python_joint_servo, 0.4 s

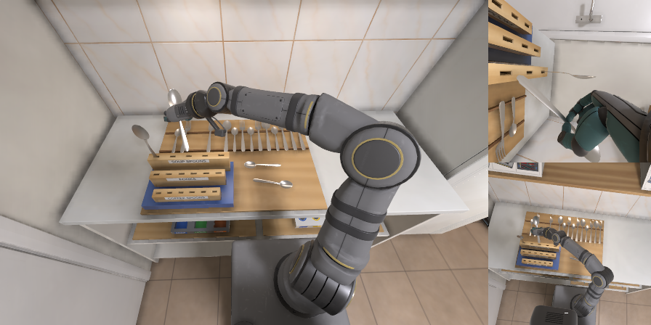R joints 35 29 81 100 6 18 -97, 480 341 211, 69 28 -66, -29 95 10, 0, tips 15 30 90, 16 46 91, 6 38 55. Torso joints 451. Base. Head -2 53. Camera 13 157 594, 60 -2 -80, -3 -100 0
arm.servo_j([0.605, 0.511, 1.415, 1.748, 0.097, 0.323, -1.690])
arm.gripper.move(0.000)
arm.move_thumb(0.015, 0.030, 0.090)
arm.move_index(0.016, 0.046, 0.091)
arm.move_middle(0.006, 0.038, 0.055)
torso.move(0.451)
base.move(0.000, 0.000, 0.000)
head.move(-0.034, 0.927)

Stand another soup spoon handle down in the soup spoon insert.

arm.servo_j([0.841, 0.639, 1.754, 2.067, -0.021, -0.062, -1.905])
arm.gripper.move(0.001)
arm.move_thumb(0.016, 0.032, 0.089)
arm.move_index(0.016, 0.043, 0.090)
